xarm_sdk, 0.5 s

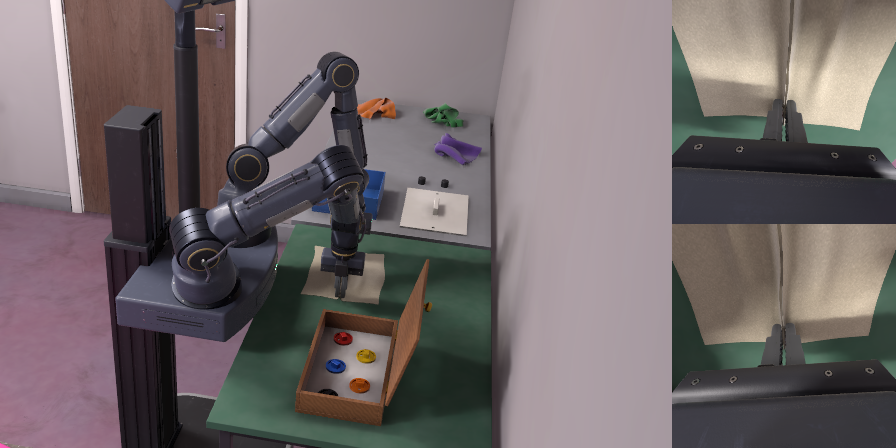R 342 118 793, 0 1 -100, 100 5 0, 4. L 332 338 793, 0 0 -100, -100 -5 0, 4. Base. Camera 558 -1640 1968, -12 87 -48, 98 17 7
right.set_servo_cartesian([341.9, 117.8, 793.5, -179.8, -0.4, 92.9])
right.set_gripper_position(29)
left.set_servo_cartesian([331.8, 338.2, 793.5, -179.8, 0.3, -87.1])
left.set_gripper_position(29)
base.move(0.0, 0.0, 0.0)

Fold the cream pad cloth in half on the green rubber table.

right.set_servo_cartesian([336.2, 116.7, 835.7, -179.5, -0.3, 92.9])
right.set_gripper_position(0)
left.set_servo_cartesian([325.7, 338.0, 838.3, -180.0, 0.1, -87.1])
left.set_gripper_position(39)
base.move(0.1, -0.2, 0.0)
